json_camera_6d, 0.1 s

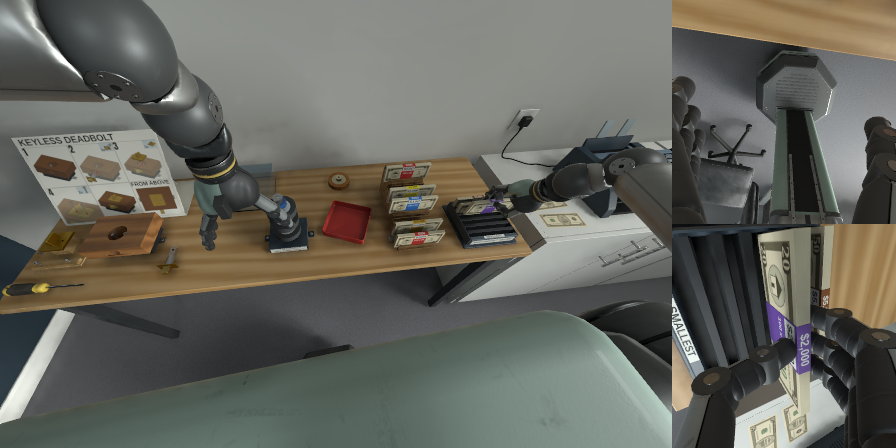R 520 -62 724, -4 13 99, -11 -99 13, 5, tips 0 1 139, 23 23 149, 0 23 149, -23 23 149. L -169 8 438, 0 58 82, 98 -15 10, 126, tips 0 76 145, 23 -74 147, 0 -74 147, -23 -74 147. Base. Camera 676, 0 -58 -82
{"right": {"position": [0.520, -0.062, 0.724], "rotation": [-0.993, 0.107, -0.051, -0.112, -0.985, 0.130], "gripper": 0.005, "thumb": [0.000, 0.001, 0.139], "index": [0.023, 0.023, 0.149], "middle": [0.000, 0.023, 0.149], "ring": [-0.023, 0.023, 0.149]}, "left": {"position": [-0.169, 0.008, 0.438], "rotation": [-0.179, -0.803, 0.568, 0.984, -0.146, 0.103], "gripper": 0.126, "thumb": [0.000, 0.076, 0.145], "index": [0.023, -0.074, 0.147], "middle": [0.000, -0.074, 0.147], "ring": [-0.023, -0.074, 0.147]}, "base": [0.000, 0.000, 0.000]}

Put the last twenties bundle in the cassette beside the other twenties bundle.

{"right": {"position": [0.520, -0.054, 0.737], "rotation": [-0.993, 0.106, -0.051, -0.111, -0.985, 0.130], "gripper": 0.000, "thumb": [0.000, 0.005, 0.136], "index": [0.023, 0.018, 0.148], "middle": [0.000, 0.019, 0.148], "ring": [-0.023, 0.018, 0.148]}, "left": {"position": [-0.168, 0.008, 0.439], "rotation": [-0.179, -0.803, 0.569, 0.984, -0.145, 0.104], "gripper": 0.126, "thumb": [0.000, 0.076, 0.145], "index": [0.023, -0.074, 0.147], "middle": [0.000, -0.074, 0.147], "ring": [-0.023, -0.074, 0.147]}, "base": [0.000, 0.000, 0.000]}
